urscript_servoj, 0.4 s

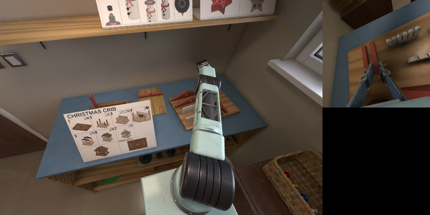R joints 29 88 4 27 -35 85 -21, 514 -412 51, -47 -32 -82, -13 95 -30, 18. Torso joints 440. Base. Head -14 51. Camera -7 117 770, 61 -15 -78, -24 -97 0
servoj([0.5006, 1.5278, 0.0785, 0.4726, -0.6075, 1.4777, -0.3717])
rq_move(221)
set_torso([0.440])
set_base([0.000, 0.000, 0.0000])
set_head([-0.2438, 0.8942])

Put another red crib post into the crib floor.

servoj([0.5079, 1.4009, 0.0926, 0.6645, -0.6002, 1.4056, -0.3674])
rq_move(255)
set_head([-0.2427, 0.8915])
